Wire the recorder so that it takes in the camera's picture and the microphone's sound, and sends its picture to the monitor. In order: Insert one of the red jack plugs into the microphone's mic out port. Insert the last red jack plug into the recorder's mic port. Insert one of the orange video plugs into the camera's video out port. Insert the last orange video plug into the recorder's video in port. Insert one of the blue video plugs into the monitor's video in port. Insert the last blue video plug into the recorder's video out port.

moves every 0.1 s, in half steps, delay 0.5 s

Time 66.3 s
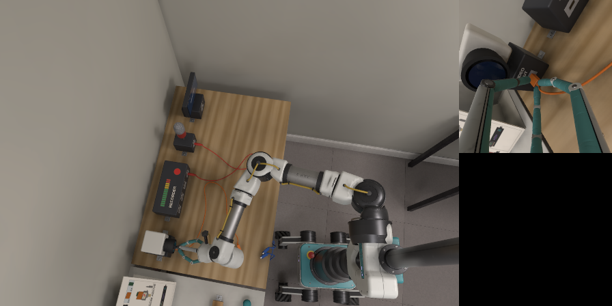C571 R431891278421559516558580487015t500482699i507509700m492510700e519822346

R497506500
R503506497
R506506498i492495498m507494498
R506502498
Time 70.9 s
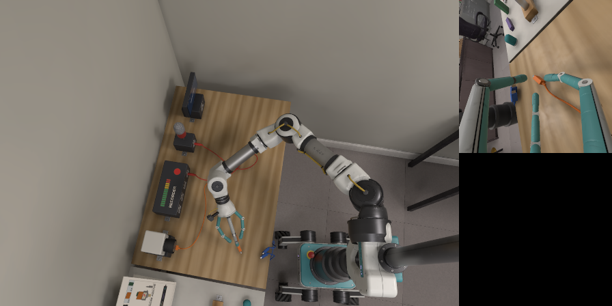C571 R492890285524565428480576562041t500474699i523514699m477514699e548823385

R519514462490462528500e479514479
R518516460490464531500
R515514466488470532500
R512510474487472530500
R503504482490478522500
R494500487495488512500
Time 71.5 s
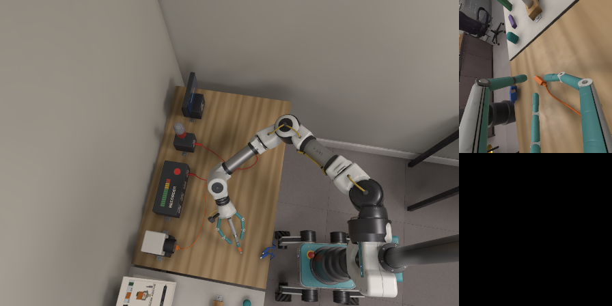C571 R494891282527565429468576557041t500474699i523514699m477514699e546824383

R488496489
R485496492
R482494492
R482494492
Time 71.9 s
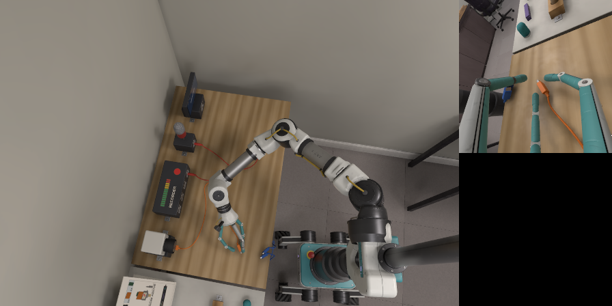C571 R496894277528565429444571542041t500474699i523514699m477514699e545827381

R482496489
R481498490
R479502489
R481506490
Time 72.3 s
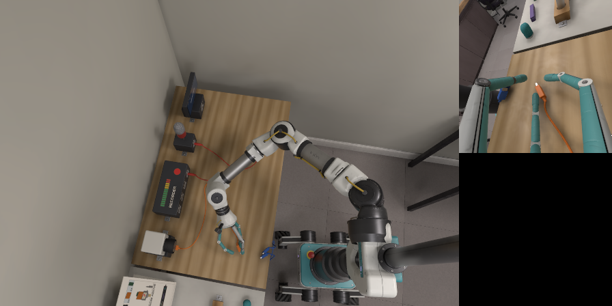C571 R494894275529565429440570539041t500474699i523514699m477514699e543828378

R488506492502502499500
R493504498502504496500
R497494505505510488500m501500501
R495484515508518482500
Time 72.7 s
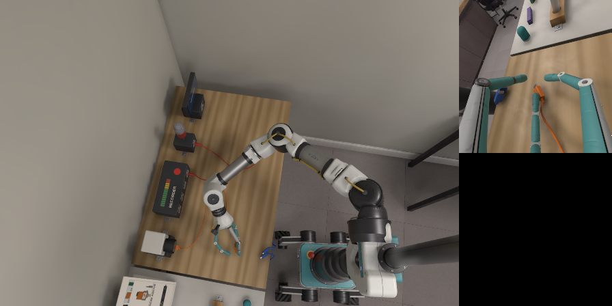C571 R490894274529565429440570539041t500474699i523514699m477514699e540828376

R495480528510524475500
R500482540512528471500
R506490546513528470500
R507494547512526471500
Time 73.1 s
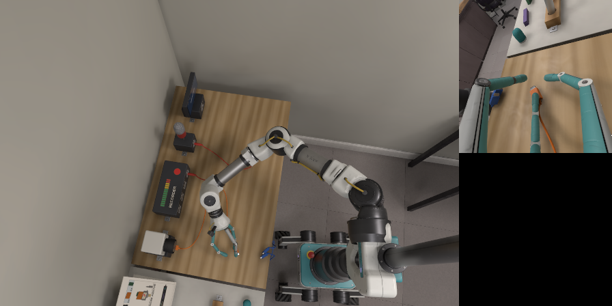C571 R488895273529564429442571541041t500474699i523514699m477513699e539829374

R506496534508518479500
hold
hold
R502498499
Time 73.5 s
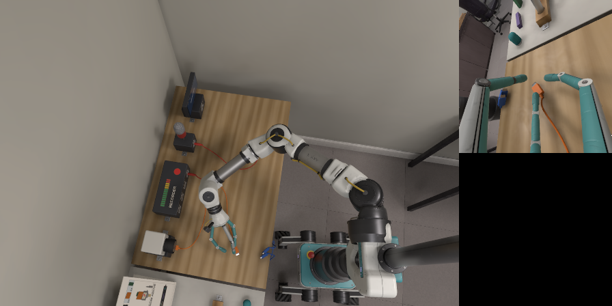C571 R487892279528564429461575553040t500474699i523514699m477514700e541826377

hold
Rt500501500i500500501m501499500
R505502496t500505500i495497501m505497500
R508510491i496498500e497500497
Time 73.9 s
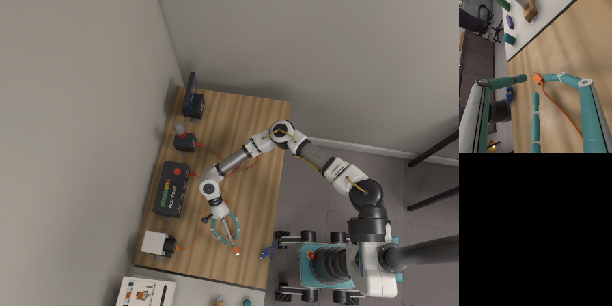C571 R488892285529564429476577560040t500474699i523514699m477514700e543825379

R512522484t500504500i495497500m505497500
R513530478503500500500i497498499m502498499
R514532480t500512497i484491495m515491495
R508526485t500503500i498499500m501499500
R506522492t500509497i489494496m511493496
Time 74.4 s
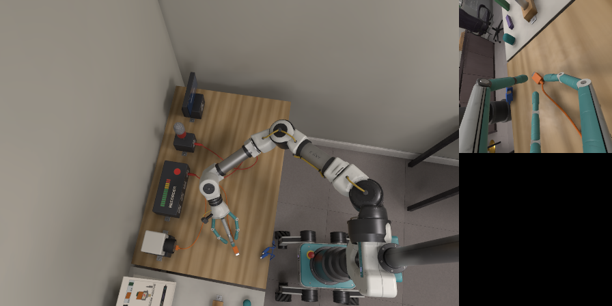C571 R488893284529564429476577560032t500478699i520512700m481511700e543825379

R503518495t500495502i506504503m493504503
R503512497
Ri508504503m492505503
hold
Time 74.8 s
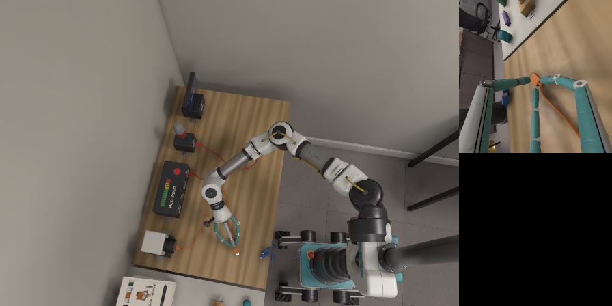C571 R490898281529565430476576560010t500486698i510506697m491505697e542827378

R503502497i505503502m496503501
Ri504504502m496504501
Rt500501500i496499501m504499501
Ri487495500m513495500
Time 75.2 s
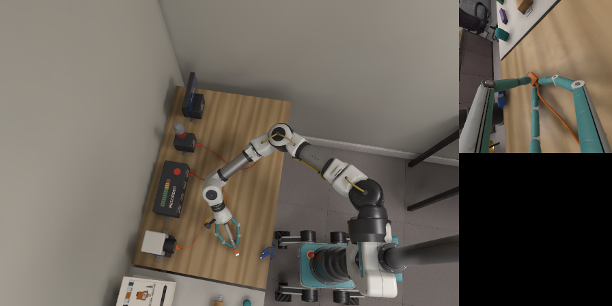C571 R490901281529565430476576560019t500482700i513507698m487507699e542828377

hold
Ri494499500m506498500
R502498499i495503500m504502500
hold
Ri496504500
hold
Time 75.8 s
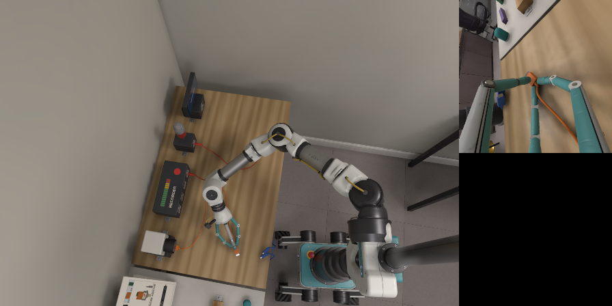C571 R490901281529565430476576560010t500482700i508503700m492503700e542828377

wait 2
R502486499
R500470500
R497444503
R493426504i493498499m506498499
R490432506i491497499m508497499
R490448506i490496499m510496499
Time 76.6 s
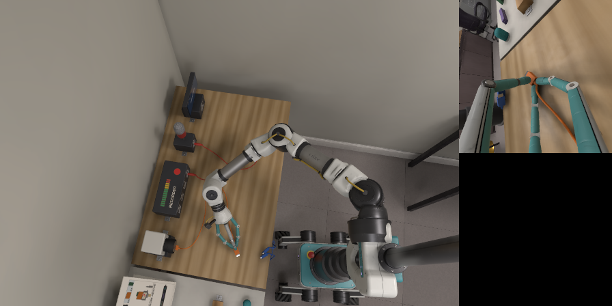C571 R490901281529565430476576560011t500483700i508503701m492503701e542828377

R495472504499498498500i490497498
hold
Rm510499497
R502498499
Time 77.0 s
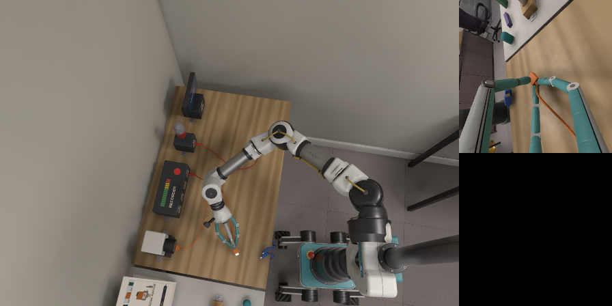C571 R489892281528565430476576561012t500483700i508506702m492505702e542823379

hold
R502498499501502502500
R498498501501506502500
R497496505500514503500
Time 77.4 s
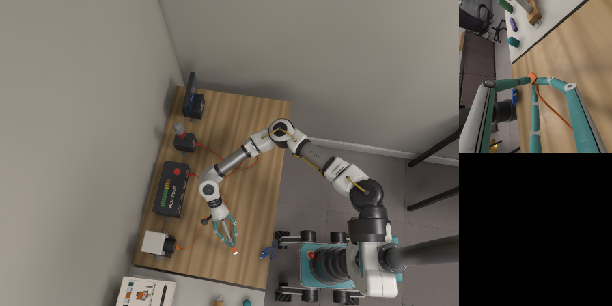C571 R488887282529565430476576560010t500483700i508504703m493504703e542822379

R493498514500530503500
R490498522500544503500e559490552
R487500530500556506500
R485500532500562506500
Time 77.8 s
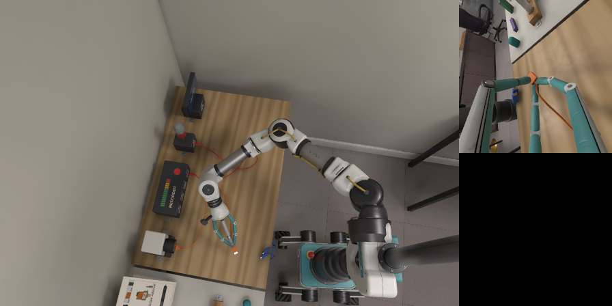C571 R488887282529565430476576560010t500483700i508504703m493504703e542822380

R484500530500564506500
R483498529500564506500
R481498527501564507500
R481498527501564507500
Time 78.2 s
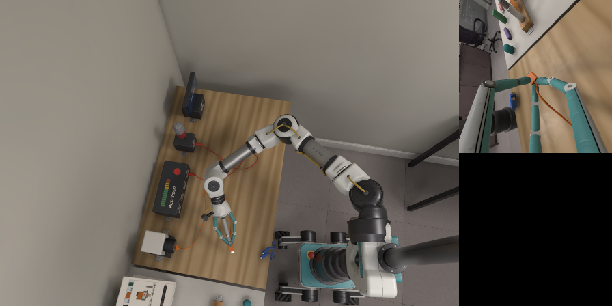C571 R485887285513565426487576564010t500483700i508504703m493504703e551820388

R483498523500560506500
R485498519500554506500e515456514
R488498513498546504500e500454506
R489496512498540504500e494458502
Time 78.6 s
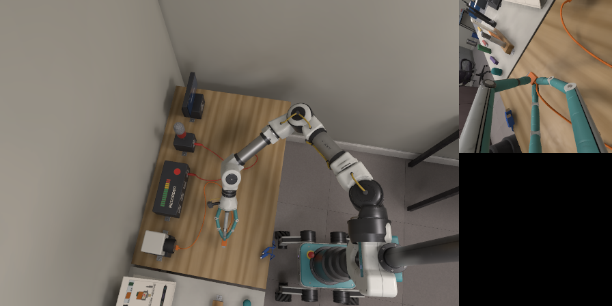C571 R479888291481565427510575565010t500483700i508504703m493504703e564818396

R492498509500538503500e494478500
R492500509500536503500e499500498
R486500512501542502500e502522499
R481502517503550503500e498540494
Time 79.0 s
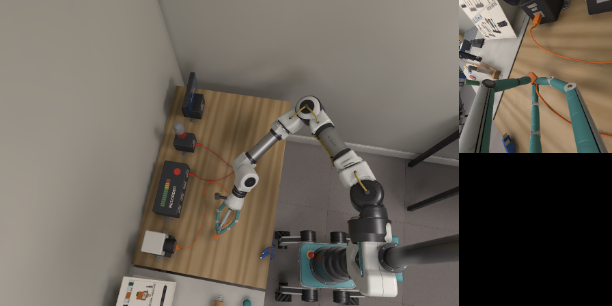C571 R474888297453564439530576558010t500483700i508504703m493504703e568810399

R475498520502560506500e487548488
R472496522501566507500e472548480
R469494522499568508500
R465498523499568508500
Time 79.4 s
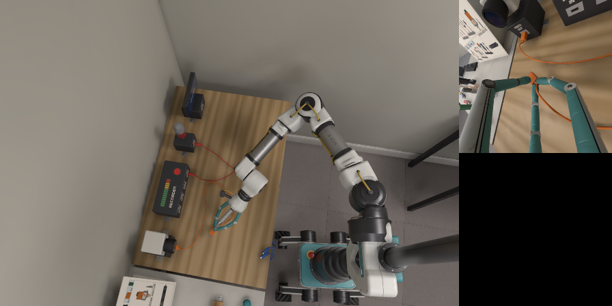C571 R471888300439562451540578549010t500483700i508504703m493504703e567809399

R462500520501564507500
R462504517500556506500e425522446
R461504516501548504500e414482442
R454506517501542504500e419472444
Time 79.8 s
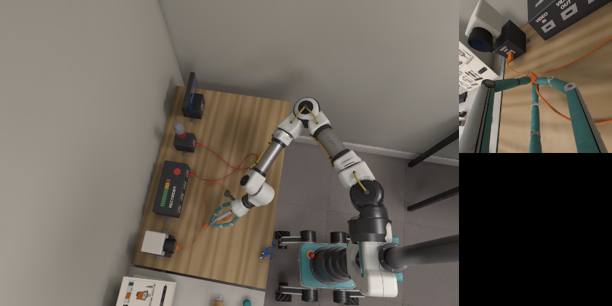C571 R466888305424561476553579532010t500483700i508504703m493504703e562818395

R442508519501536504500e435488448
R438512517501528502500
R444512515
R461506507
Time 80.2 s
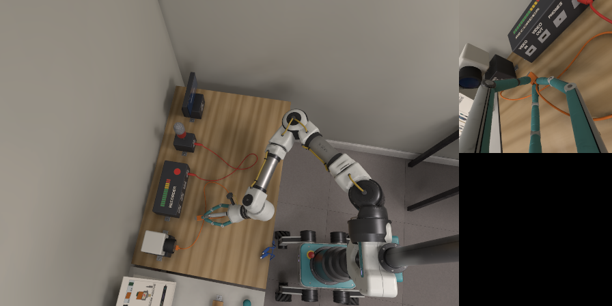C571 R458889311418558505558581510010t500483700i508504703m493504703e549823386

R481502503
hold
hold
hold
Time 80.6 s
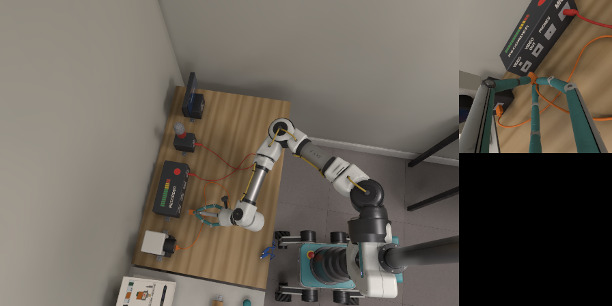C571 R448890316420556522557582498010t500483700i508504703m493504703e539822377

R499500498504500502500
R494502500506502500500
R493504498506502500500e488496489
R493500498e491494492
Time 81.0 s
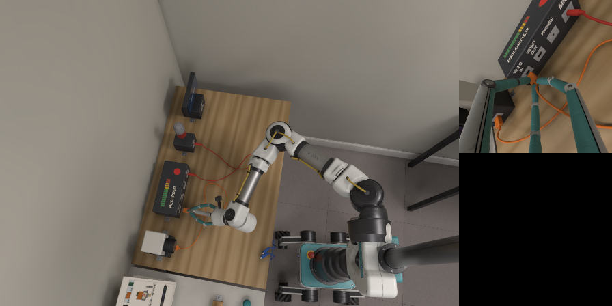C571 R444891317421556523557582498010t500483700i508504703m493504703e539822376

R493498498503500500500
R492494499
R490494501
R489492502
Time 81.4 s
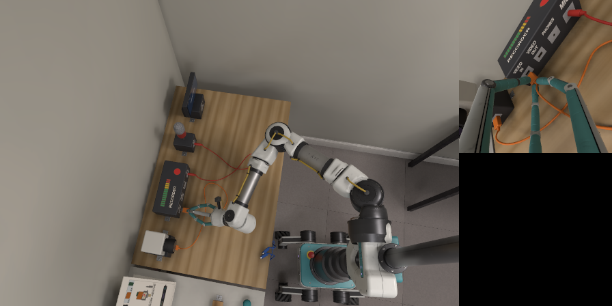C571 R443892317421555525557582500010t500483700i508504703m493504703e537822375

R486492502
R484492503i490496497m510497497
Rm510495497
Ri490493497
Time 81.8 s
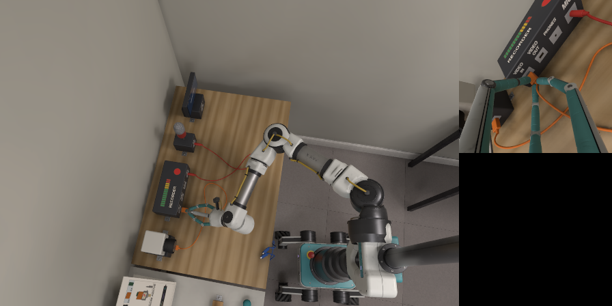C571 R442892317421555526557582501011t500483700i508505703m493505703e536821374

R490494504m509493497
hold
hold
R487494503
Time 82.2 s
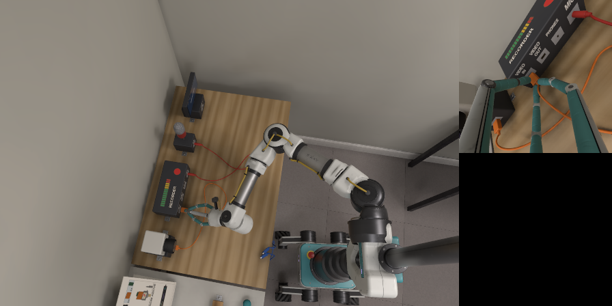C571 R441891317421556526558582500013t500483700i508508704m493507703e536821374

R483492505
R481492506
R478492509
R475492508
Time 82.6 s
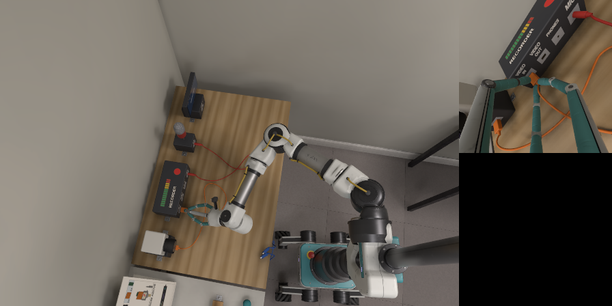C571 R441891317421556525558582500013t500483700i508507704m493507703e536821374

R478494506
hold
hold
R481494506
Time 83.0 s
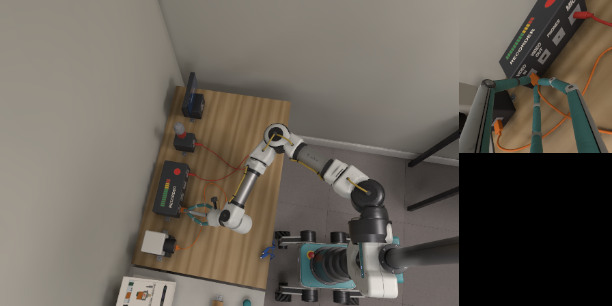C571 R439891317421556525558581500013t500483700i508508704m493508703e536821374

hold
hold
R486498505
R491500502
R498504501
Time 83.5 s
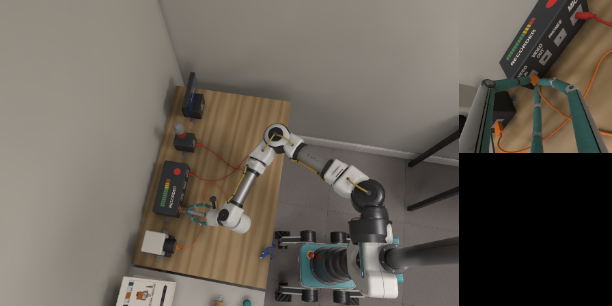C571 R439891317422557526559581500015t500483700i508510704m493510703e536820374

R504506499
R507504499
R507502496i490496497m509496497
R506498498i490499498m508499498
Ri491500498
hold
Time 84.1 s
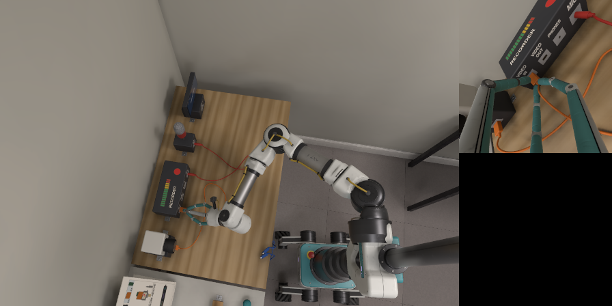C571 R440892317421556526558582500011t500483700i508506704m493506703e536821374

Ri491499497
hold
hold
hold
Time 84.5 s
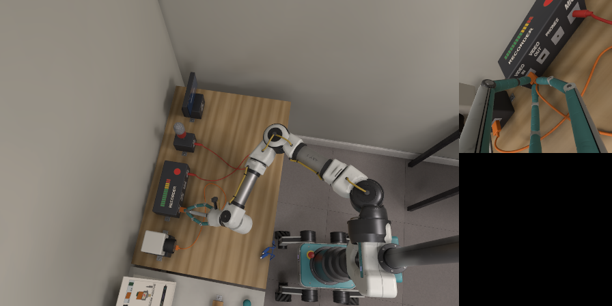C571 R440892317421555526557582501010t500483700i508504704m493503703e536822374

R505494496t500504500i504504495m495504496
R509488495t500498500i510507494m489507495
R523470493t500492500i517511494m482511494
R537454491t500485500i518510499m481511498
R561442481500494494500t500486500i513507501m487508501e515466526
R581442468501488489500i506503502m494503502e518462529
R598456454500478482500e522464531
R607478443500470476500e522472528
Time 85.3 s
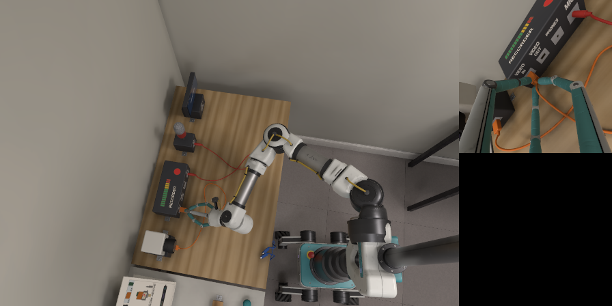C571 R442890317421555526557582501026t500481700i517510698m483510698e537821375

R607490437499466472500m501500500e521476524
R609494436500464470500e519478521
R608492434500464470500e513482515
R609494433498464470500e511482512
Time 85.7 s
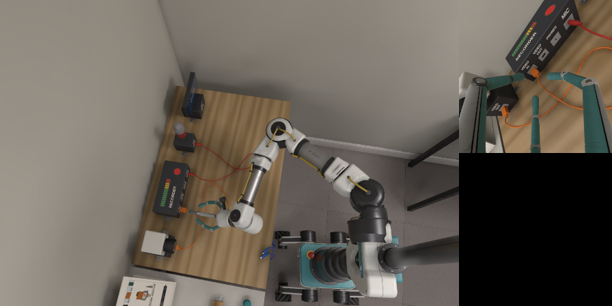C571 R455881312422560520562579505055t500467700i529517699m470517699e539815379

R606496433498464470500e505484506
R606496433499464469500e498484501
R608496432499464469500e493488495
R606496433499464469500e489490491
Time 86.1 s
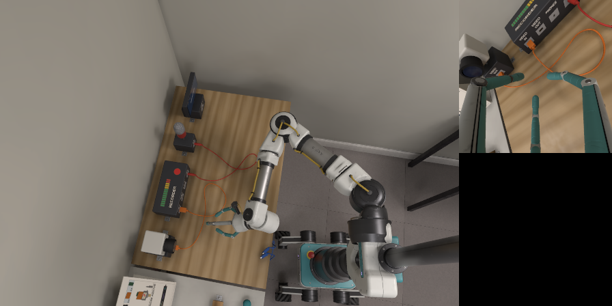C571 R475881299431573504572567519054t500467700i529517699m471517699e542811382

R606498433499464472500e485496486
R603502436499466472500e481502482
R595514448499472477500e485512483
R585526463498480483500e492520485
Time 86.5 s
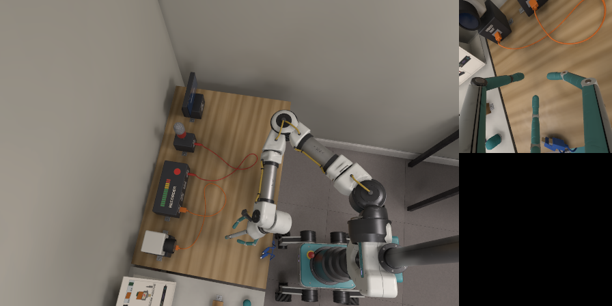C571 R495881287447584490577553536054t500467700i529517699m471517699e541809382

R564530478
R540524488
R520514496
R509506498
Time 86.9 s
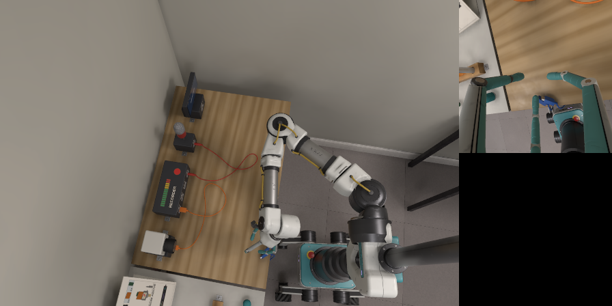C571 R515883275465591480576540552054t500467700i529517699m471517699e536809377

hold
hold
hold
R500508497
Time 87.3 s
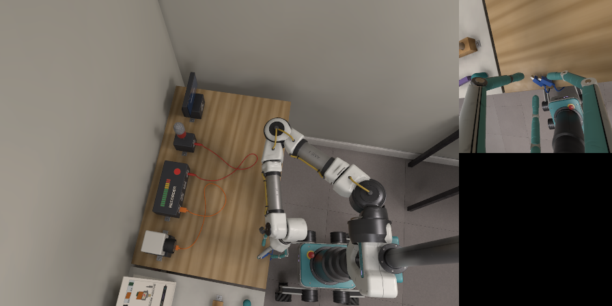C571 R524888272469593478575538555054t500467700i529517699m471517699e535812375

R498520494
R496532493502498499500
R493538492
R495536494
R498530494
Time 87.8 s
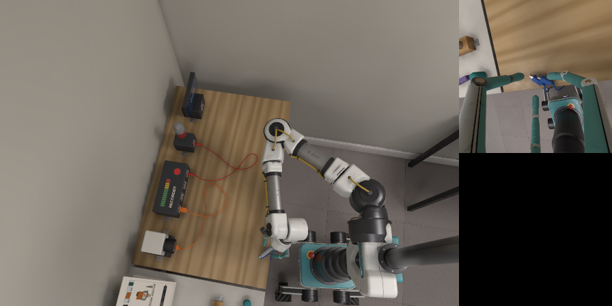C571 R524888272469593478575538555054t500467700i529517699m471517699e535813376

R499524496
R499518496
R500512497
hold
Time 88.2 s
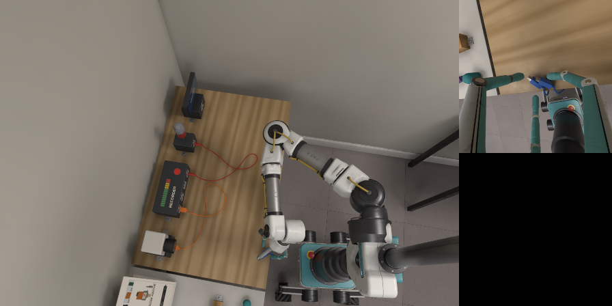C571 R523895271470593478575537555054t500467700i529517699m471517699e535817374

hold
hold
Ri490494500m510494500
Ri487493501m513492501
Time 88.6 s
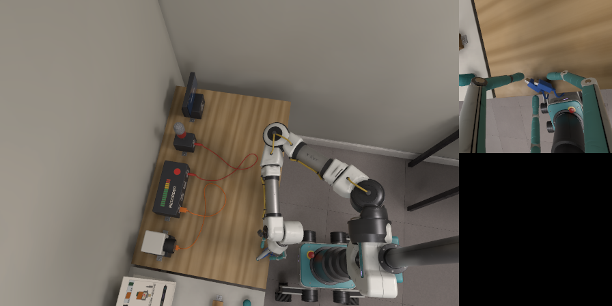C571 R522899271470593478575537555054t500467700i529517699m471517699e536819374

Ri487493501m513492501
Ri492495500m508495500
Ri493496499m507496499
Ri491495498m509496498
Ri488495497m512496497
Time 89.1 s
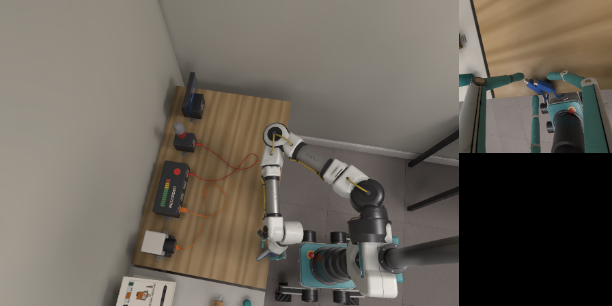C571 R522899271470593478575537555047t500467700i524514699m476514699e536819374

Ri485496496m515496496
Ri483498494m517498494
Ri481500493m519499493
Ri480501493m521500493
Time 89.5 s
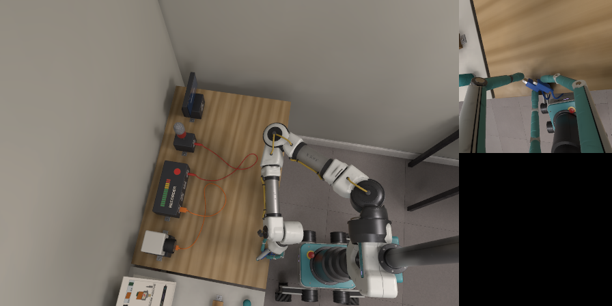C571 R522899271470593478575537555034t500467700i517508700m483508700e536819374

Ri478502493m522501493
Ri476501493m524500493
Ri474499492m526499492
hold
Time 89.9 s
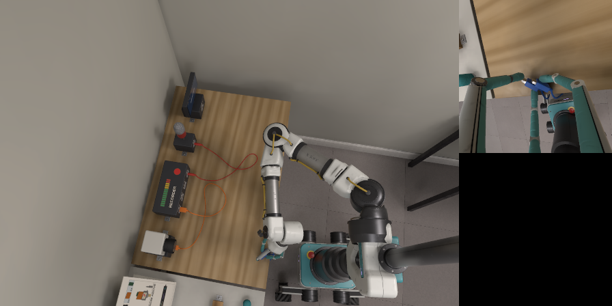C571 R522899271470593478575537555032t500467700i516506700m484507700e536819374

Ri475496492m525497492
Ri476495492m525496492
R499494498i476494492
R496486498i477494492m524495492
